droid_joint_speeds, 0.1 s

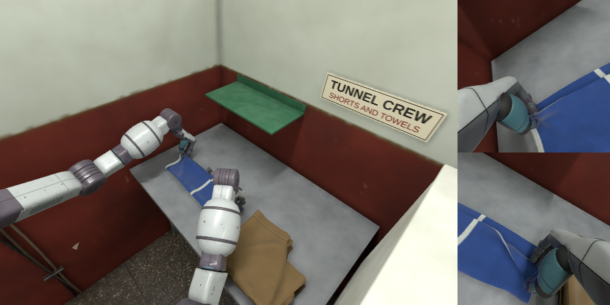R joints 71 13 -34 81 25 -99 43, 823 -60 55, -33 11 -94, 92 -17 -34, 39, tips 22 28 153, 30 88 154, 6 87 154. L joints 80 22 -21 53 31 -86 0, 920 363 53, -34 1 -94, -94 4 34, 0, tips 20 -48 153, 31 -63 155, 5 -62 155. Torso joints 458. Base. Camera 364 -480 952, 55 50 -67, 68 -74 0

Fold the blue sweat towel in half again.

[0.02, -0.02, 0.00, -0.06, 0.00, 0.03, -0.02, 0.68, 0.000, 0.000, 0.000, 0.000, 0.000, 0.000, 0.000, 0.000, 0.000, 0.00, 0.00, 0.00, 0.00, 0.00, 0.00, 0.00, 1.00, 0.000, 0.000, 0.000, 0.000, 0.000, 0.000, 0.000, 0.000, 0.000, 0.000, 0.000, 0.000, 0.00]
